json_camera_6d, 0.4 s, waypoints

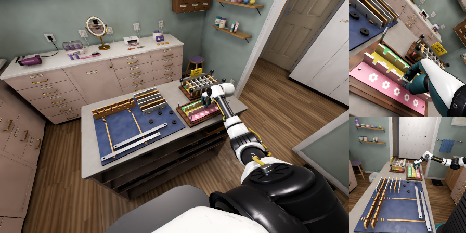R 211 -78 871, 5 63 78, -48 -67 57, 1, tips 15 38 124, 23 54 125, 6 54 126, -10 43 56, -22 42 51. Base. Head -26 48. Camera 674, 0 -66 -75
{"arm": {"position": [0.211, -0.078, 0.871], "rotation": [-0.875, 0.402, -0.269, -0.481, -0.668, 0.568], "gripper": 0.001, "thumb": [0.015, 0.038, 0.124], "index": [0.023, 0.054, 0.125], "middle": [0.006, 0.054, 0.126], "ring": [-0.010, 0.043, 0.056], "little": [-0.022, 0.042, 0.051]}, "base": [0.000, 0.000, 0.000], "head": [-0.452, 0.838]}

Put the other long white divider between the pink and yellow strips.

{"arm": {"position": [0.213, -0.075, 0.876], "rotation": [-0.877, 0.374, -0.303, -0.481, -0.666, 0.571], "gripper": 0.000, "thumb": [0.016, 0.054, 0.118], "index": [0.022, 0.047, 0.123], "middle": [0.006, 0.046, 0.122], "ring": [-0.010, 0.043, 0.055], "little": [-0.021, 0.041, 0.052]}, "base": [0.000, 0.000, 0.000], "head": [-0.452, 0.838]}
